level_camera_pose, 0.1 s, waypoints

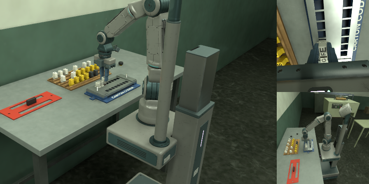R -137 654 1521, -1 100 0, 81 1 -58, 19. Base. Camera 723, 3 43 90, 100 -7 0
R466663630499600500581501442019 B500500500

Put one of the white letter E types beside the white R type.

R466666630499600500581501441009
